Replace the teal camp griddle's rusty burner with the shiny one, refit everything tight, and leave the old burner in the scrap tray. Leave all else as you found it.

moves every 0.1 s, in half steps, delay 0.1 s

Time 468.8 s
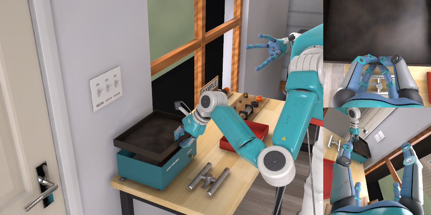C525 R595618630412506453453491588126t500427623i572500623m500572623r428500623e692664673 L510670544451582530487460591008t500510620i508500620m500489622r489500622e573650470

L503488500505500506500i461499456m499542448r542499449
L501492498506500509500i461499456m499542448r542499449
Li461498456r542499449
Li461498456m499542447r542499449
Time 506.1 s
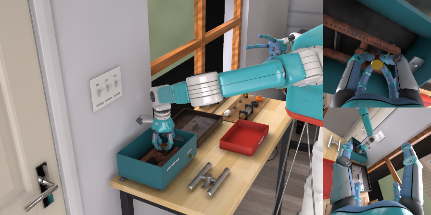C525 R595618630412506453453491588126t500427623i572500623m500572623r428500623e692664673 L495689565500600500424500565020t500516622i516500622m500483621r482500622e527606506

L504494501500380500500
L503494502500380500500
L503494502500380500500
L503494502500380500500
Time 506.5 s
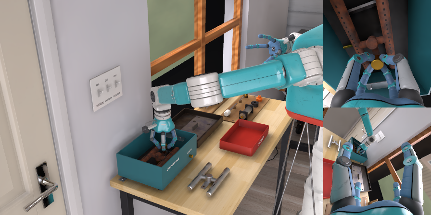C525 R595618630412506453453491588126t500427623i572500623m500572623r428500623e692664673 L495689565500600500402500481020t500516622i516500622m500483621r482500622e527607506

L503494502500380500500e500494500
L503494502500380500500
L502494501500380500500
L502494501500380500500t500480488i472499481m500527483r529499482
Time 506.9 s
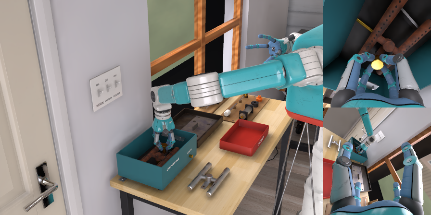C525 R595618630412506453453491588126t500427623i572500623m500572623r428500623e691664673 L495689565500600500454500411020t500516622i516500622m500483621r482500622e527606506

L502494501500380500500t500501500i499500500m500501500r501500500
L502494501500406500500t500501500i501500500m500499500r499500500
L500496500500454500500t500502500i502500500m500498500r498500500
Lt500502499i503500499m500497499r498500499
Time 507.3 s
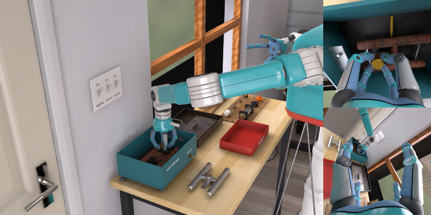C525 R595618630412506453453491588126t500427623i572500623m500572623r428500623e691664673 L495689565500600500517500401026t500520623i519500623m500481622r480500623e527607506

Lt500502499r498500499
Lm500498500
L501498498500526500500
L501498498500572500500t500501501i503500501m500499501r499500501
